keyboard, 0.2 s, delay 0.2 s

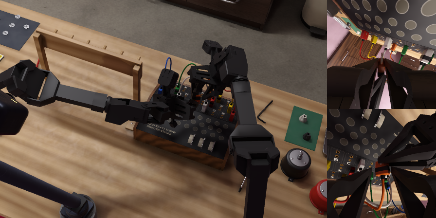R 153 1119 828, -37 93 0, -92 -36 -16, 35. L 141 1134 812, 73 45 51, -68 44 59, 11. Camera 1271, 4 82 57, 100 -4 0

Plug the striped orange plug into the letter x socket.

R> a1 x12 L> x4
